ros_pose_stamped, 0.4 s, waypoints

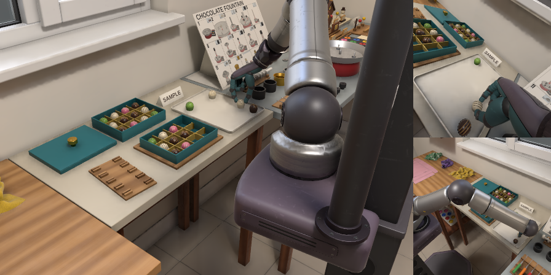R 422 -462 799, -8 14 -99, 98 21 -5, 8, tips 15 30 124, 15 63 126, 7 44 67, -10 41 60, -22 41 54. Camera -114 718 1430, 42 -74 -52, -86 -50 2
pose: {position: {x: 0.4219, y: -0.4621, z: 0.7986}, orientation: {x: -0.627, y: -0.775, z: -0.030, w: 0.077}}
gripper: {position: 0.0085}
thumb: {thumb_x: 0.0148, thumb_y: 0.0298, thumb_z: 0.1242}
index: {index_x: 0.0152, index_y: 0.0629, index_z: 0.1256}
middle: {middle_x: 0.0065, middle_y: 0.0436, middle_z: 0.0671}
ring: {ring_x: -0.0098, ring_y: 0.0410, ring_z: 0.0600}
little: {little_x: -0.0216, little_y: 0.0408, little_z: 0.0540}

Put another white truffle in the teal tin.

pose: {position: {x: 0.4231, y: -0.4314, z: 0.8413}, orientation: {x: -0.607, y: -0.791, z: -0.028, w: 0.079}}
gripper: {position: 0.0000}
thumb: {thumb_x: 0.0151, thumb_y: 0.0351, thumb_z: 0.1232}
index: {index_x: 0.0156, index_y: 0.0571, index_z: 0.1244}
middle: {middle_x: 0.0065, middle_y: 0.0435, middle_z: 0.0666}
ring: {ring_x: -0.0099, ring_y: 0.0413, ring_z: 0.0598}
little: {little_x: -0.0215, little_y: 0.0408, little_z: 0.0538}
